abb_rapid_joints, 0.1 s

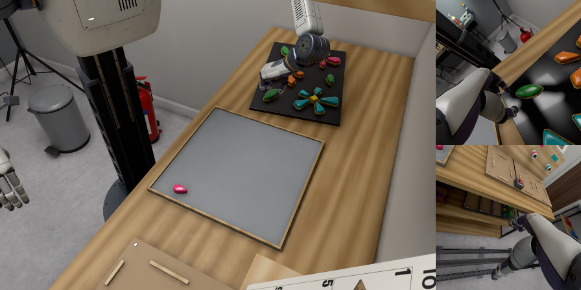R joints 80 124 -146 141 -16 -27 76, 190 -370 85, 0 0 -100, 100 0 0, 96, tips 15 -12 123, 21 106 124, 4 106 125, -13 107 122, -28 104 102. L joints 55 78 -90 104 102 -84 -135, 283 406 66, 0 1 -100, 91 41 0, 19, tips 15 -23 124, 15 -71 126, 6 -43 74, -10 -40 66, -22 -39 60. Torso joints 782. Base. Camera 876 -247 724, -56 40 -73, 60 80 -2
T_ROB_R: MoveAbsJ [80.0,124.2,-146.2,141.1,-15.5,-27.5,75.7], vmax, fine, tool0;
T_ROB_R: g_MoveTo 96.0;
T_ROB_R: Set_thumb [14.9,-12.0,123.1];
T_ROB_R: Set_index [21.1,105.7,124.2];
T_ROB_R: Set_middle [4.0,106.3,125.3];
T_ROB_R: Set_ring [-12.5,106.7,121.6];
T_ROB_R: Set_little [-28.1,104.4,102.2];
T_ROB_L: MoveAbsJ [55.0,78.2,-90.2,104.0,102.3,-83.7,-135.0], vmax, fine, tool0;
T_ROB_L: g_MoveTo 18.9;
T_ROB_L: Set_thumb [15.2,-23.4,124.2];
T_ROB_L: Set_index [15.2,-71.4,125.9];
T_ROB_L: Set_middle [6.4,-43.2,74.1];
T_ROB_L: Set_ring [-9.7,-40.3,65.7];
T_ROB_L: Set_little [-21.6,-39.2,60.1];
Set_torso [782.3];
Set_base [0.0,0.0,0.0];

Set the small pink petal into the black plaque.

T_ROB_R: MoveAbsJ [80.0,124.2,-146.2,141.0,-15.5,-27.4,75.7], vmax, fine, tool0;
T_ROB_L: MoveAbsJ [55.9,69.8,-89.5,107.3,98.2,-87.5,-130.9], vmax, fine, tool0;
T_ROB_L: g_MoveTo 19.1;
T_ROB_L: Set_thumb [15.5,-23.2,124.0];
T_ROB_L: Set_index [15.2,-70.4,124.9];
T_ROB_L: Set_middle [6.4,-43.2,74.3];
T_ROB_L: Set_ring [-9.8,-40.3,65.8];
T_ROB_L: Set_little [-21.4,-39.3,60.2];
Set_base [-0.1,0.1,0.0];
